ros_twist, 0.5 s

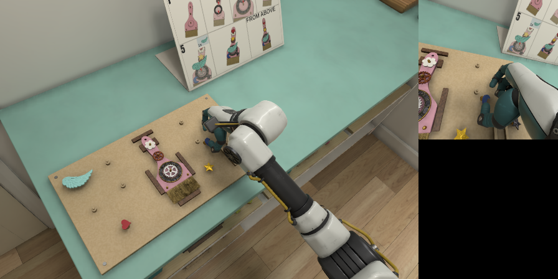R 579 -441 24, 15 23 -96, 84 -54 0, 20, tips 16 22 106, 17 72 108, 7 44 74, -10 40 66, -21 39 60. Base. Camera 343 -71 670, 29 -48 -83, -76 -64 10

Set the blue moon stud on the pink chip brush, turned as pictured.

twist: {linear: {x: -0.010, y: -0.012, z: -0.012}, angular: {x: 0.00, y: 0.00, z: 0.02}}
gripper: {position: 0.013}
thumb: {thumb_x: 0.002, thumb_y: 0.009, thumb_z: 0.001}
index: {index_x: 0.002, index_y: -0.015, index_z: 0.000}
middle: {middle_x: 0.000, middle_y: 0.000, middle_z: 0.000}
ring: {ring_x: 0.000, ring_y: 0.000, ring_z: 0.000}
little: {little_x: 0.000, little_y: 0.000, little_z: 0.000}
cmd_vel: {linear: {x: 0.000, y: 0.000}, angular: {z: 0.000}}
